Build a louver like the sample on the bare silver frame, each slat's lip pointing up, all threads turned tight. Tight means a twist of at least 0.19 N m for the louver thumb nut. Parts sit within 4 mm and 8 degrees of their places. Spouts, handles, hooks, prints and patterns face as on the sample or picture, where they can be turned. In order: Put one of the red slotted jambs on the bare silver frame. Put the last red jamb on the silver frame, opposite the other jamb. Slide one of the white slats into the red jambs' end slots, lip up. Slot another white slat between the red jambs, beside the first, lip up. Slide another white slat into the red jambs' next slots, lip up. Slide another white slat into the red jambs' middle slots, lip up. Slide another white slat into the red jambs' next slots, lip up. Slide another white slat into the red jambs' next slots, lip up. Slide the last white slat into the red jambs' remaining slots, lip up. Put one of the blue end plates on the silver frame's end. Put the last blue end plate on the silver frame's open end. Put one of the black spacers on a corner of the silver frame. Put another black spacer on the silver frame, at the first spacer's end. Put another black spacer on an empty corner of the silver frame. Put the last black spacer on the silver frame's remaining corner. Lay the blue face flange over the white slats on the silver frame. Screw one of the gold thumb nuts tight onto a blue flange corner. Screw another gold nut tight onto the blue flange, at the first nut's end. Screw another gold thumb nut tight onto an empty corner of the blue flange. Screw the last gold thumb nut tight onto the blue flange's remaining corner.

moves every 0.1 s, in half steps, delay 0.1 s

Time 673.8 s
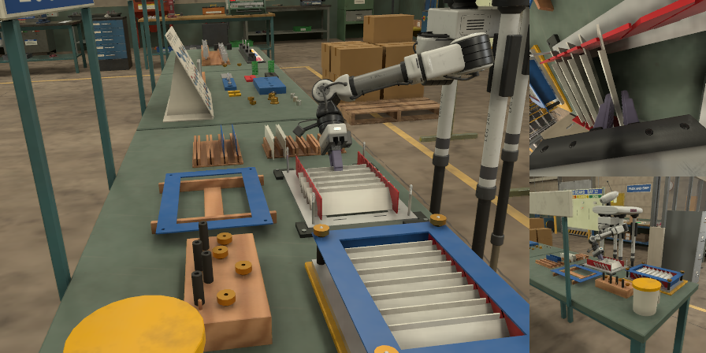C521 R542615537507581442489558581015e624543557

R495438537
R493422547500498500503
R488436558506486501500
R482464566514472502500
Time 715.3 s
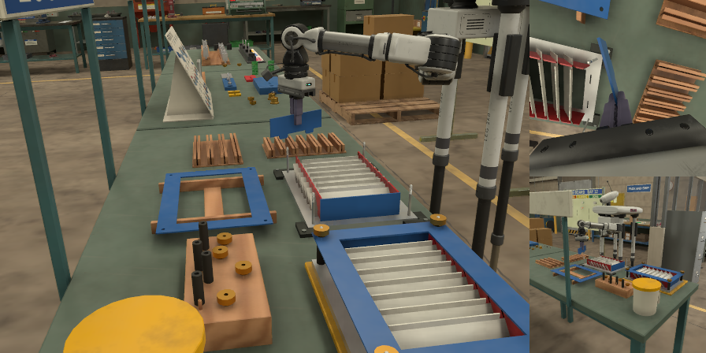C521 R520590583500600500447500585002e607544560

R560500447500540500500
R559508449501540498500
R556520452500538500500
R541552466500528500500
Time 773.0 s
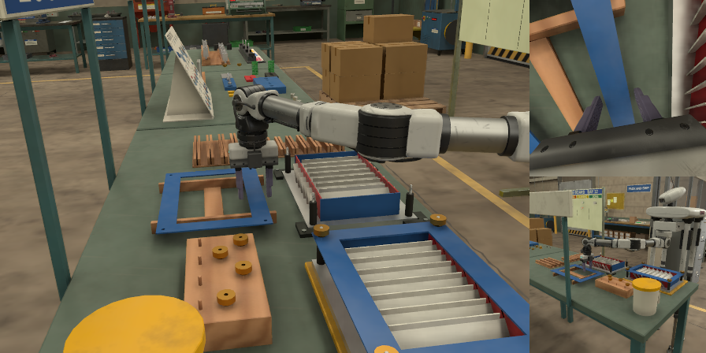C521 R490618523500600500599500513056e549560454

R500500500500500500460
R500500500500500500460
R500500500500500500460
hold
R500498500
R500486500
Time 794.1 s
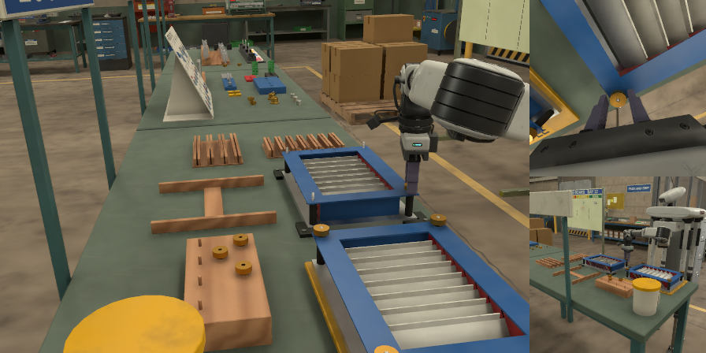C521 R574604495500600501507499600034e566536404

R500500500498382499465
R500500500500382500500
R500500500499390502500e515458505
R500500500499428502500
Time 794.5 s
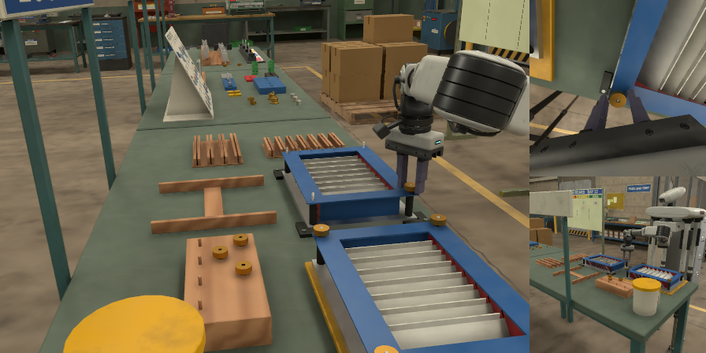C521 R574604495500600501431499573034e567533405

R500500500500478500500
R500500500501540498500
R500500500501588498500
R500500500501612498500
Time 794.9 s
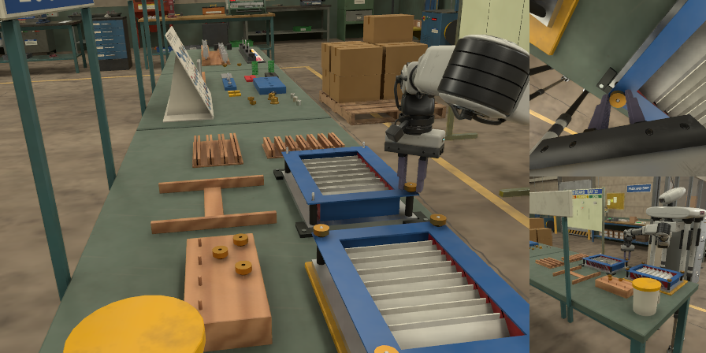C521 R574604495499600500418499557026e568531405

R500500500501616498500e482550497
R502500501501616498500
R502500501501618498500
R502500501501618498500
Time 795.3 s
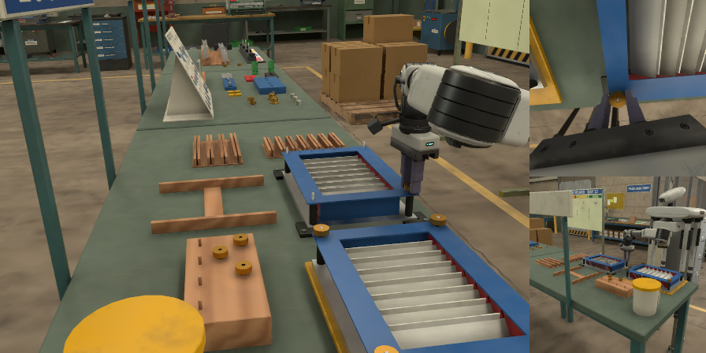C521 R574604495499600501483499599026e564540404

R503500499501616498500
R503500499501616498500e488544502
R503500499501618498500
R503500499501618498500
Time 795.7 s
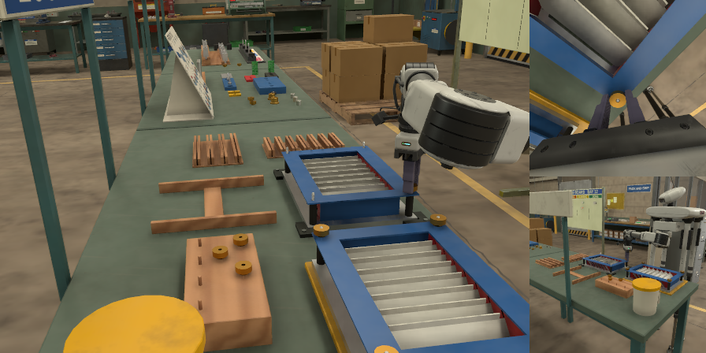C521 R574604495500600501560500580026e562547404

R501500498501616498500
R501500498501616498500e491538507
R500500500499616497500
R500500500499618497500
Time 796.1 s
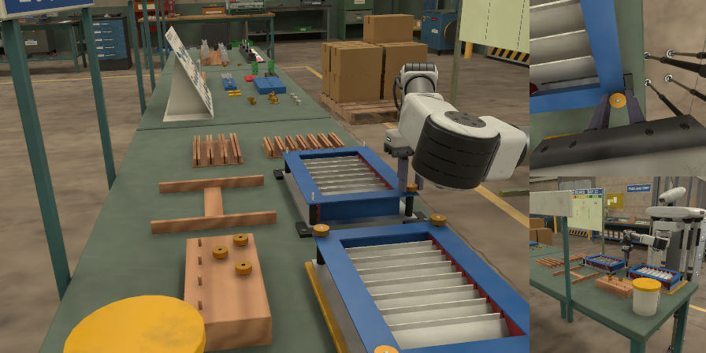C521 R574604495500600500599500511026e560555405

R500500500501618498500
R500500500501616498500e499494502
R500500500499616497500
R500500500498616499500
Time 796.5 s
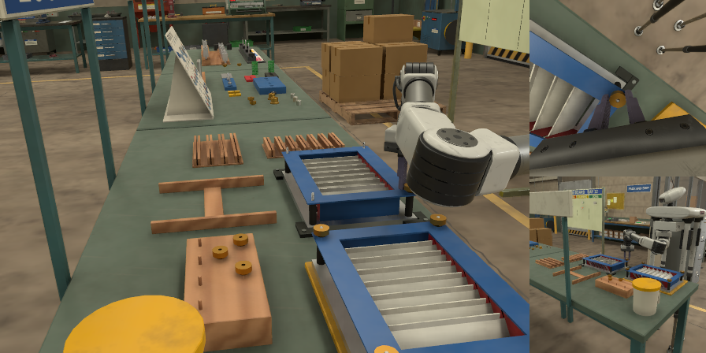C521 R574604494500600500576500435026e560559406

R500500500498618499500e499492502
R500500500498618499500e500484500
R500500500498616499500
R499500502498616499500e496508505
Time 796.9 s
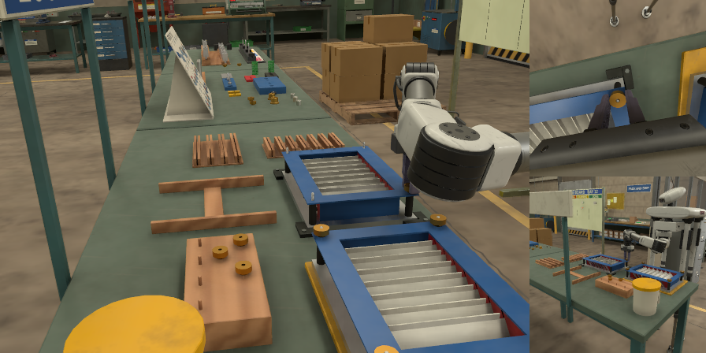C521 R574604494500600500505500400026e560557406

R499500502498618499500e499488502
R499500502498618499500
R500500500498616499500
R499500502500616500500
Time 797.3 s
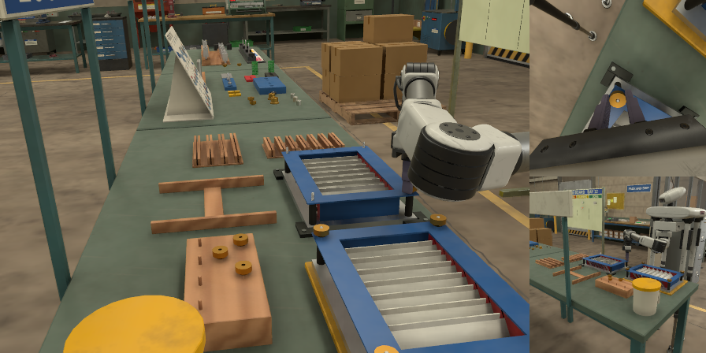C521 R574605494499600500430500428026e560558406

R499500502500610500510
R499500502500576500508
R499500502500538500500
R501500503500512500500
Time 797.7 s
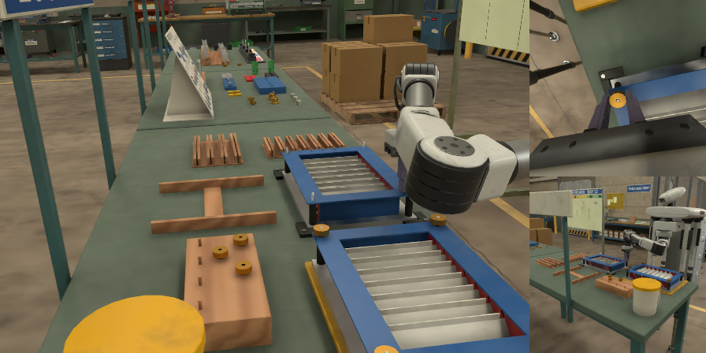C521 R574605494499600500400499491026e559563407

hold
R500500500
hold
hold
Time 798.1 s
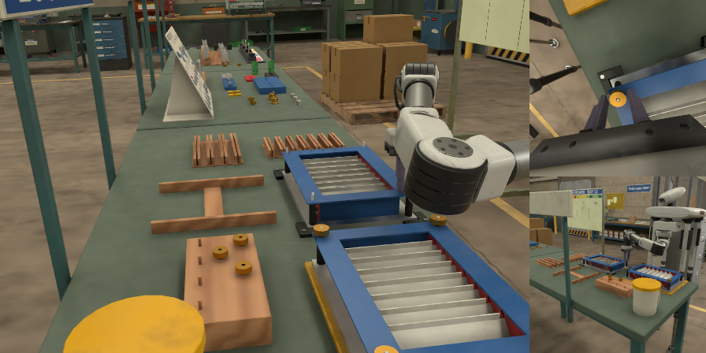C521 R574605495499600500400499497034e559563407

hold
hold
R500500500500454500500
R500500500500410500500
R501500498500384500500
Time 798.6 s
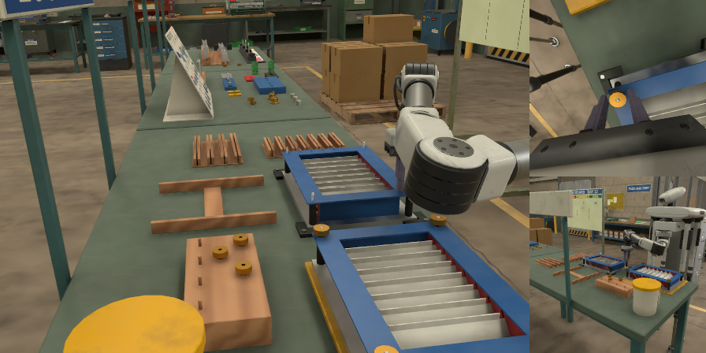C521 R574605495499600500401499487034e559562407

R501500498498382499500
R500500500500382500500
R500500500500382500500
R500500500500382500500
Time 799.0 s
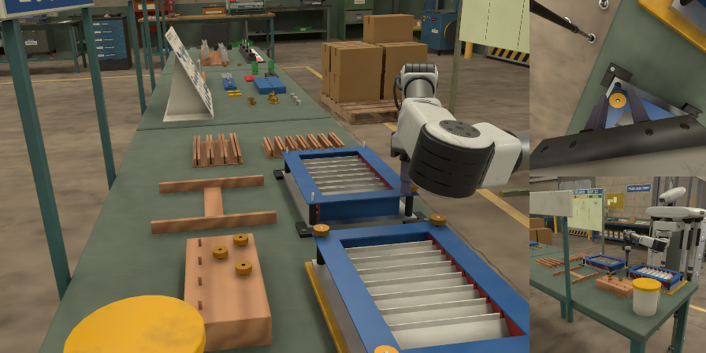C521 R574605494500600500442499419034e560556406

R500500500500382500500
R500500500500382500500
R500500500500382500500
R500500500498384499500
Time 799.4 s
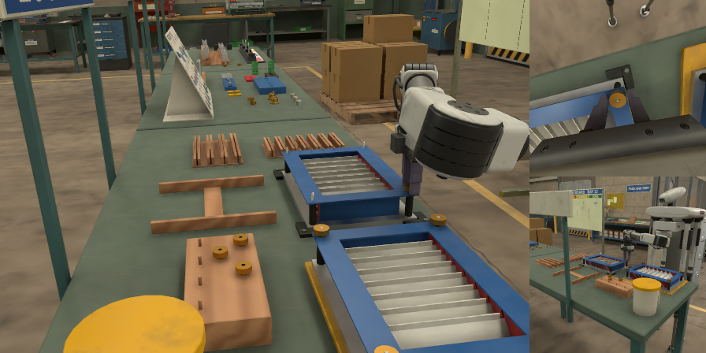C521 R574605494500600500520500402034e561549405

R500500500498384499500
R502500501500382500500
R500500500499382502500
R501500498499382502500
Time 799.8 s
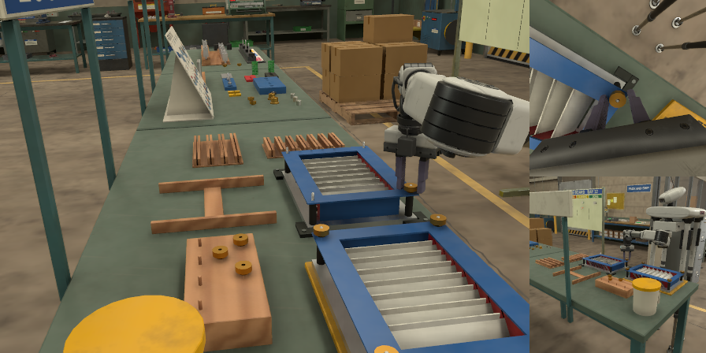C521 R574605495501600500585499448034e563541405

R500498500500382500500e512470498
R500498500500382500500e502500494
R500500500500382500500
R500502500500382500500e499508497
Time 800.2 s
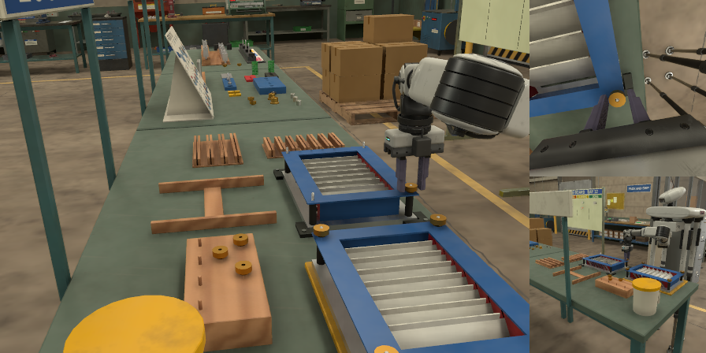C521 R574604495501600500596499527034e565536405

R500500500499382502500e500502500
R500500500499384502500e496510498
R499500502499384502500e498502499
R499500502500382500500
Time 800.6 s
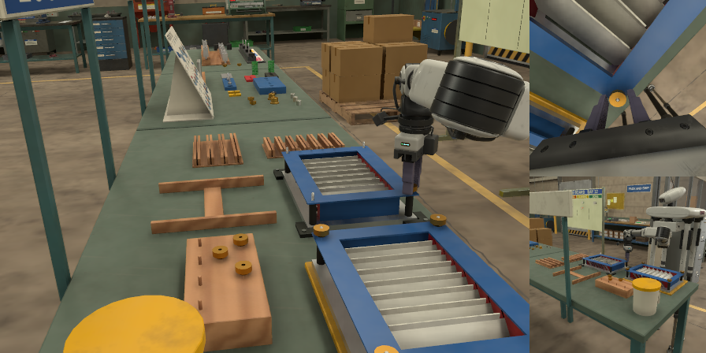C521 R574605494500600500546500589034e566536404

R500500500500382500500e500498500
R498498499500382500500e500498500
R500500500500382500500e502494501
R500500500498382499500e500496500
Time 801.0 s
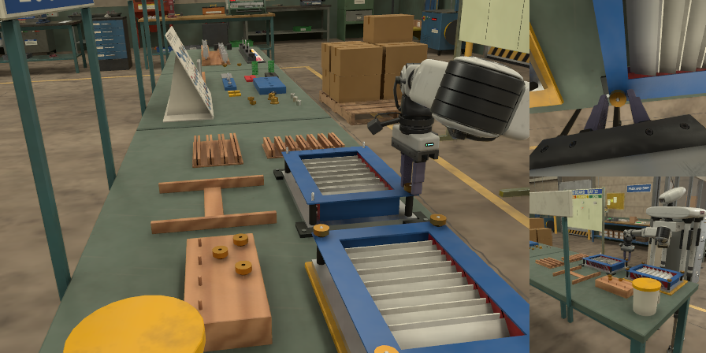C521 R574604495500600501466499594034e566536404

R501500498498390499465e501494503
R500500500500426500500
R498500499499466502500
hold
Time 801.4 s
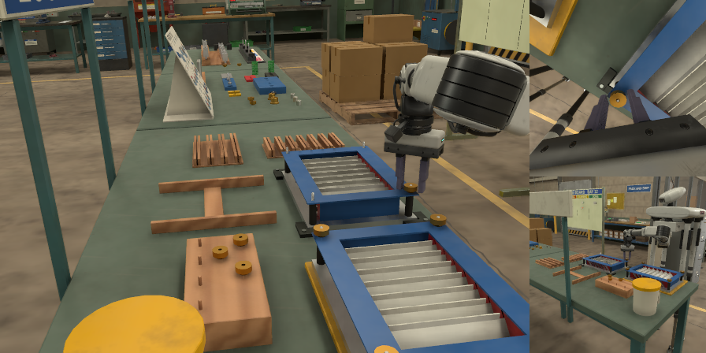C521 R574604494500600501413499549034e566534405

R500500500500498500500
hold
hold
hold
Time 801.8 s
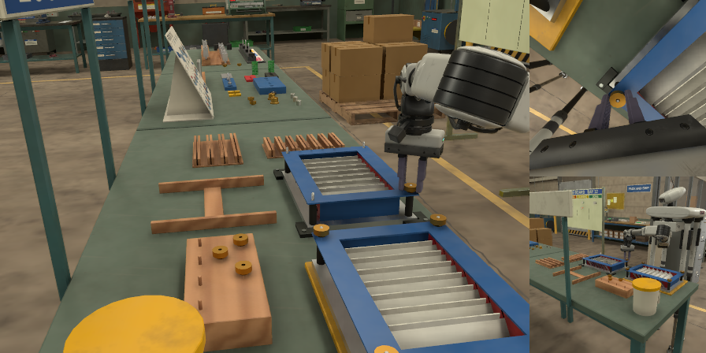C521 R574604494499600500411499545026e567533405

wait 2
R502500501500546500500
R502500501500592500500e486540496
R502500501501616498500
R500500500501618498500
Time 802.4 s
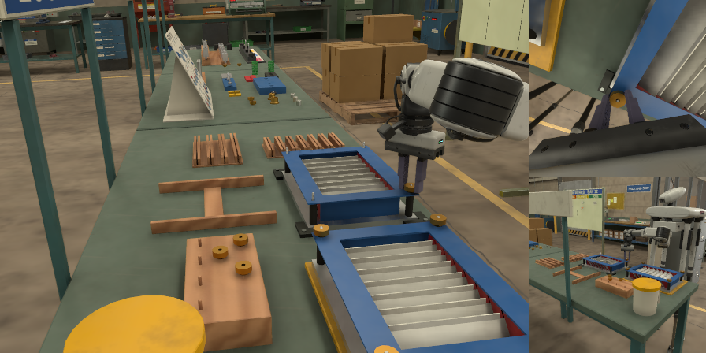C521 R574604495499600500435499576026e565536405

R500500500501620498500
R502500501500618500500
R502500501500618500500e488542503
R502500501501618498500
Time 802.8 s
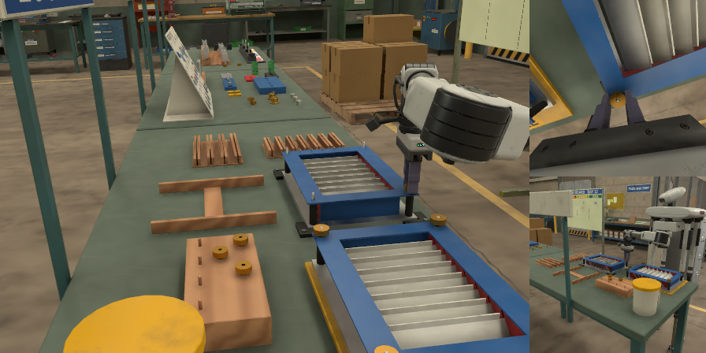C521 R574604495500600500512500599026e563544404

R500500500501618498500
R501500498501618498500
R501500498501618498500
R501500498501618498500e492540503
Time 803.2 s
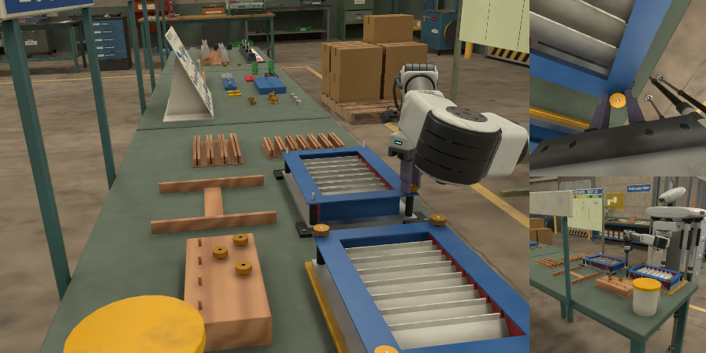C521 R574605495500600500581500559025e561552405

R502500501501618498500
R502500501501618498500
R500500500501618498500e500498500
R500500500499618497500
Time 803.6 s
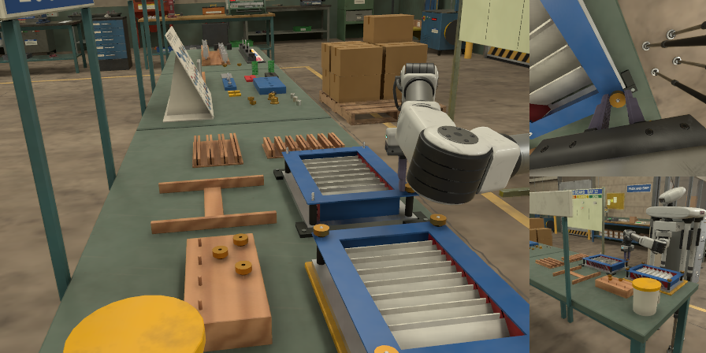C521 R574605494500600500598500480025e560559406

R500500500499616497500
R500500500499618497500e496512505
R500500500499618497500e501484503
R500500500498618499500
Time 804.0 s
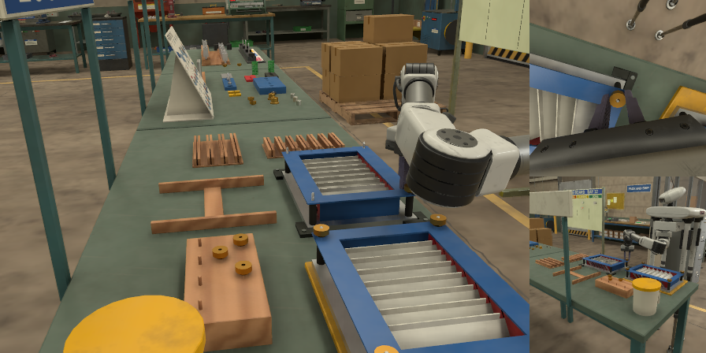C521 R574605494500600500552500415025e559560406

R500500500498618499500
R500500500500618500500e499490502
R499500502500618500500
R499500502500618500500e499498502
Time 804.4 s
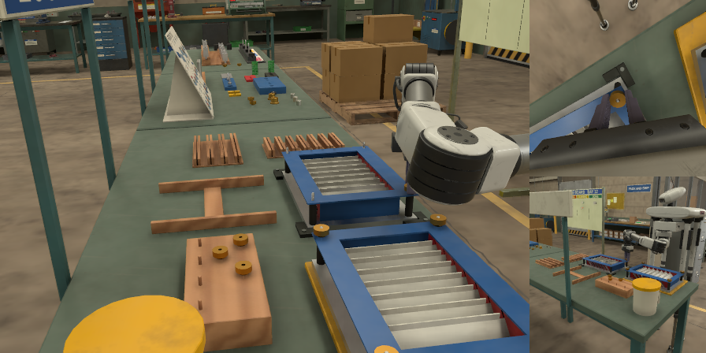C521 R574605494500600500473500404025e560559406

R499500502500618500500e498508506
R499500502500618500500e501490498
R499500502500618500500
R499500502500610500500
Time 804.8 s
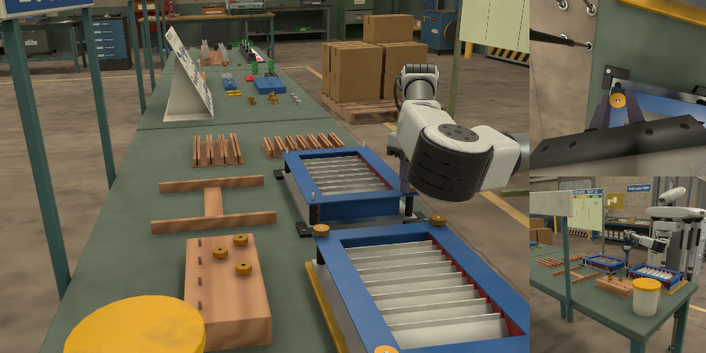C521 R574605494499600500411499454025e560558406

R499500502500572500500
hold
hold
hold
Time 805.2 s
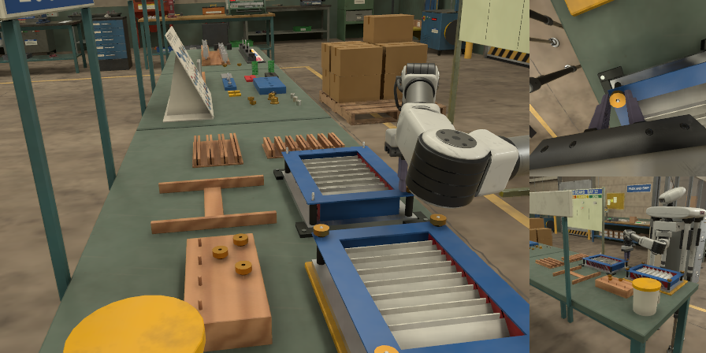C521 R574605494499600500400499494025e559560406

R499500502500500500510
R499500502500500500509
hold
hold
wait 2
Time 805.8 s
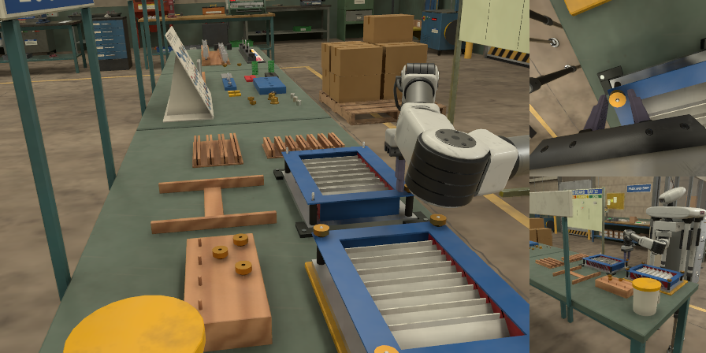C521 R574605495499600500400499495034e559560407

R500500500500476500500
R500500500500432500500
R501500498500396500500
R501500498500384500500
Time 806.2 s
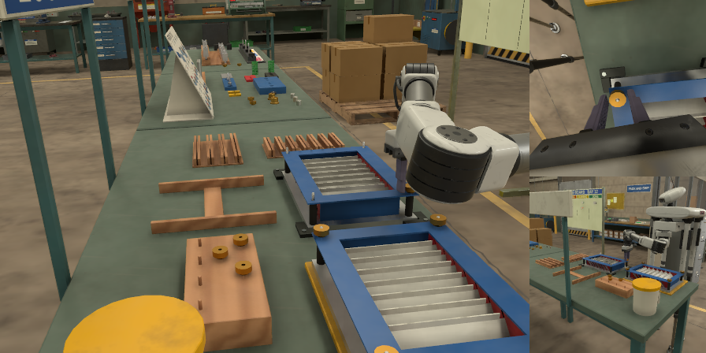C521 R574605495499600500406499466034e559559406

R501500498500384500500
R500500500500382500500
R500500500500382500500
R500500500500382500500
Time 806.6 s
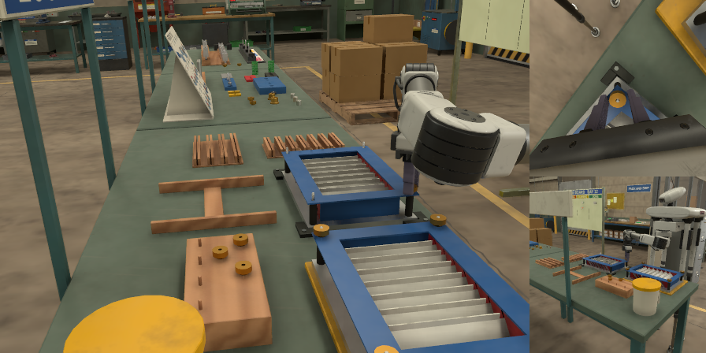C521 R574605494500600499461499408034e561552405

R500500500500382500500
R500500500500382500500
R500500500500384500500
R500500500500384500500
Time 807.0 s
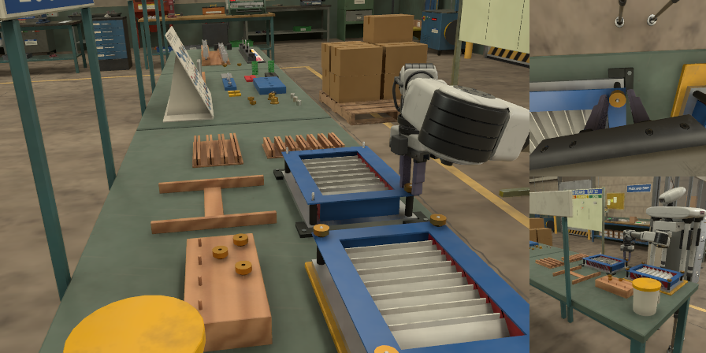C521 R574605494500600499541499409034e562545405

R500500500500382500500
R500500500500382500500
R500500500500382500500e508478501
R500500500498384499500e504490502
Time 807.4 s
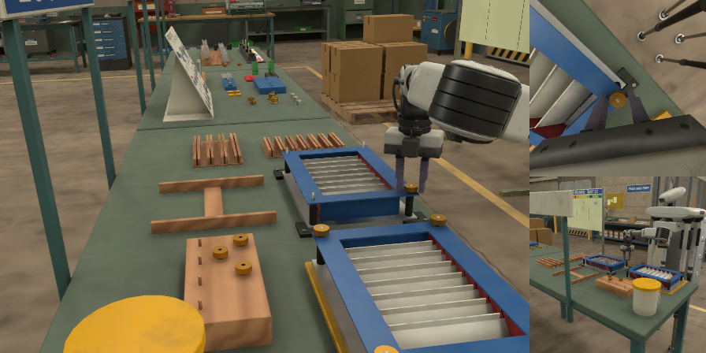C521 R574605495501600500595499467034e565537405

R500500500500384500500e501500498
R500500500499382502500e499506497
R500500500499382502500
R500500500500382500500e498508499
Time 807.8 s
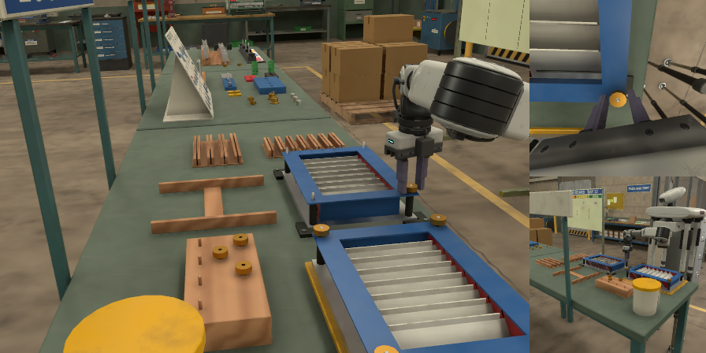C521 R574605494500600500588500547034e565536405

R500498500500382500500e501500498
R500500500500384500500e500500500
R500500500497384501500e499496502
R500500500500382500500e502496501
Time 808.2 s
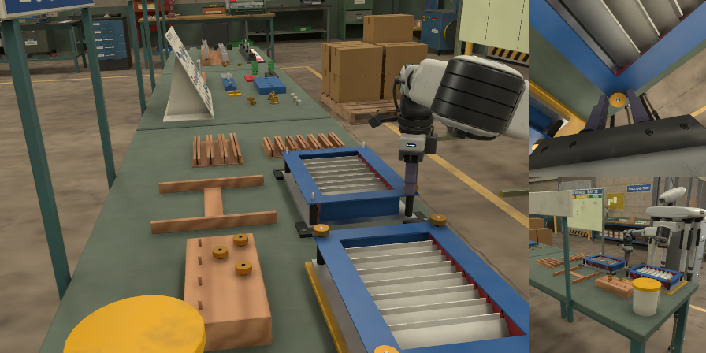C521 R574605495500600501526499596034e566535404

R500500500500382500500e498508499
R500500500500382500500e502498501
R500500500500384500500
R500500500497382501500e511460509
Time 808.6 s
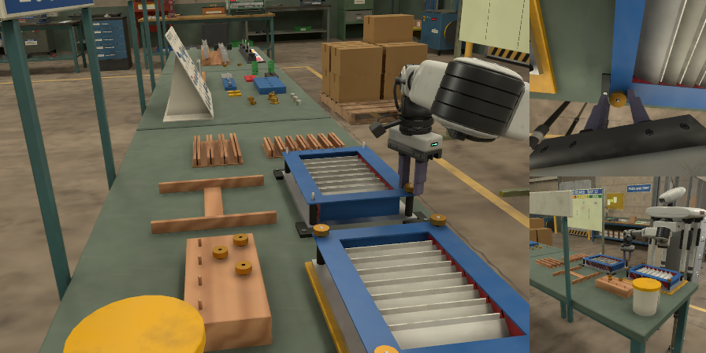C521 R574605495500600501447499585034e566536404

R500500500497406501465e503482503
R500500500500448500500
R500500500500482500500
R500500500500496500500
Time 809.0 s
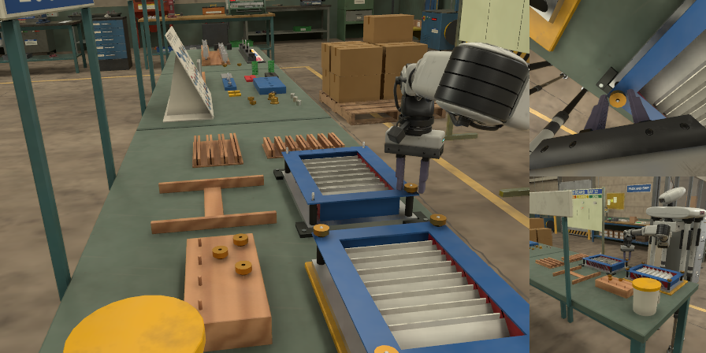C521 R574605495499600500411499546034e567532405

R500500500
hold
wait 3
R500500500500546500500
R500500500500592500500
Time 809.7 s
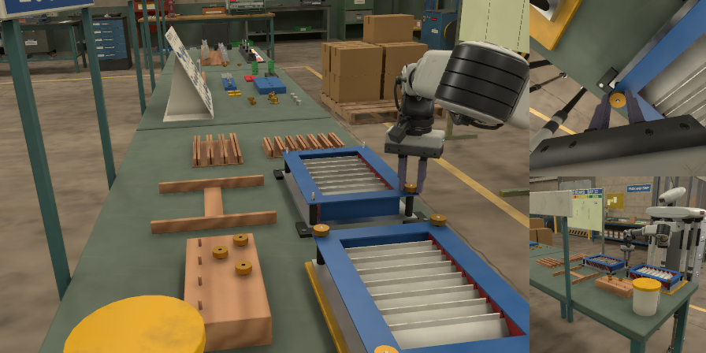C521 R574605495499600500411499545026e567532405

R500500500501616498500
R500500500501616498500e485550495
R500500500501616498500
R502500501501618498500
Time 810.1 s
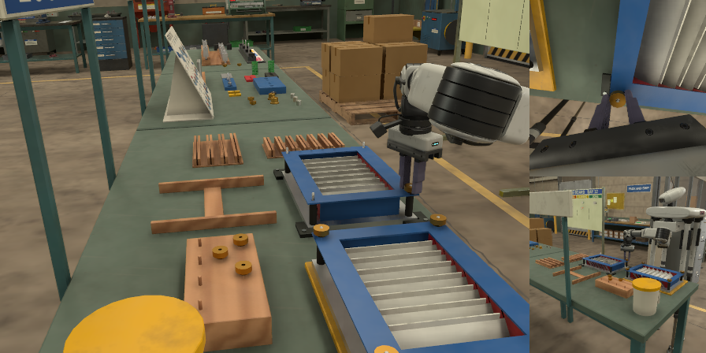C521 R574605495499600501461499592026e565539404

R502500501500618500500
R500500500500614500500
R500500500500588500500
R500500500500474500500
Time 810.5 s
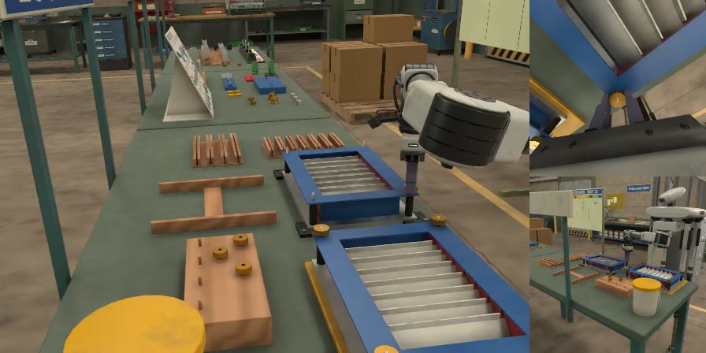C521 R574605494500600500539500592025e562547404

hold
hold
hold
hold
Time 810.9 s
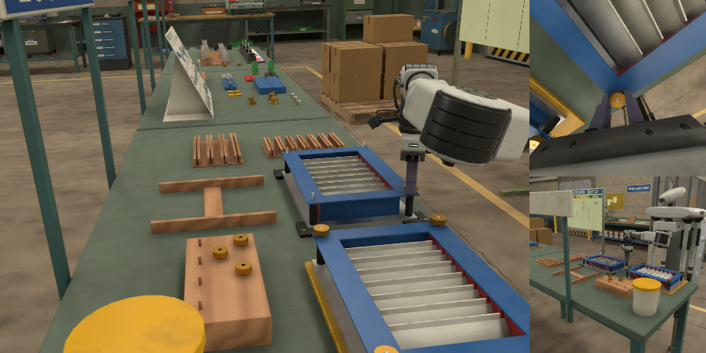C521 R574605495500600500529500596025e563545404

R500498500500516500500
R500496500500530500500
R500496500500526500500
hold
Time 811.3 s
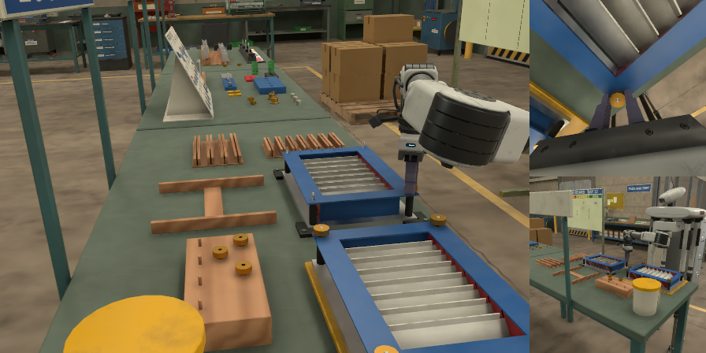C521 R574605494500600500540500592025e563546404

R502496501500506500500
hold
hold
R500500500500500500500
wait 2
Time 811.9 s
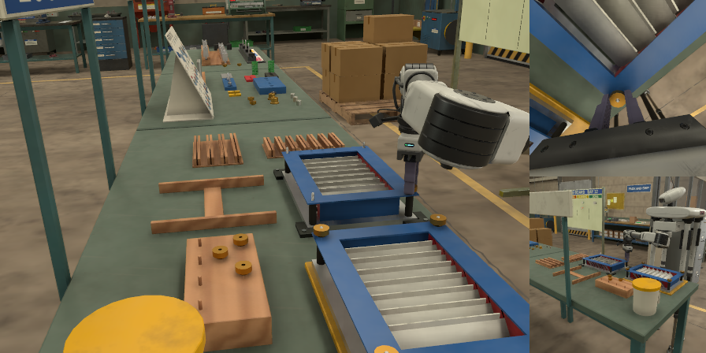C521 R574605494500600500541500591025e562546404

hold
R500500500500500500513
hold
hold
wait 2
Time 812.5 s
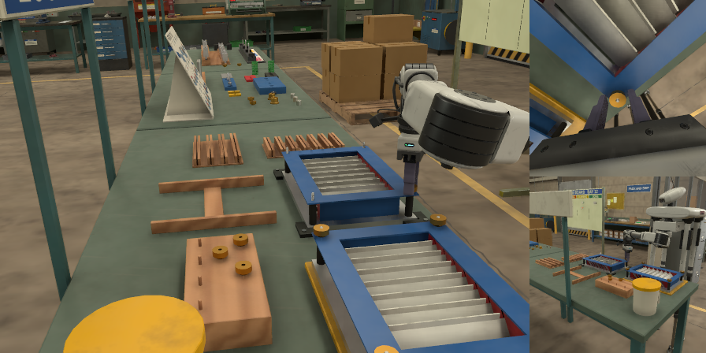C521 R574605494500600500541500591038e562546404

hold
R500492500
R500472500500502500500
R487458490500500500500
R458462466500492500500
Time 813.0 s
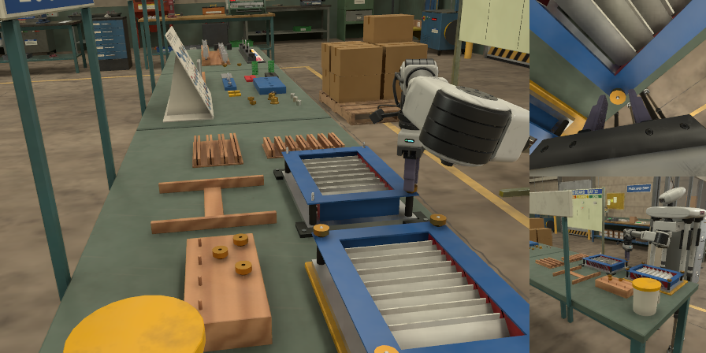C521 R574601494500600500542500591038e563545404

R430476441500482500500
R413488430500478500500
R410498426500476500500
R408502425500476500500e537522451
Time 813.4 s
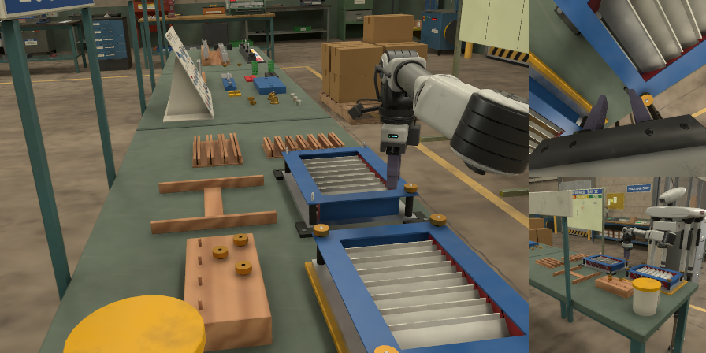C521 R559597483500600501531499595038e570545394

R408502425499476502500
R408500425499478502500
R408500425499478502500
R408502425500476500500
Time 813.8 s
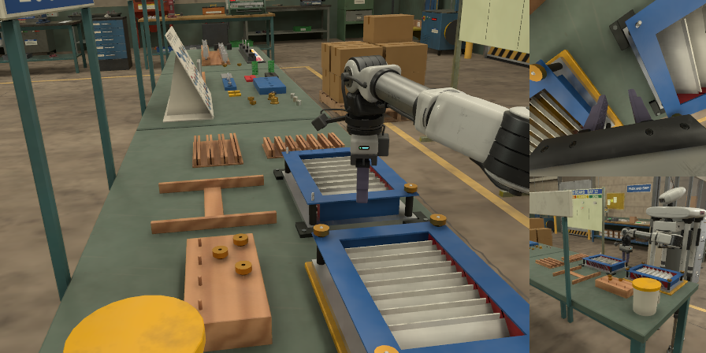C521 R541597468500600501515499599038e576548385

R407502427500476500500
R409502428499476502500
R410500426499478502500
R408500425499478502500
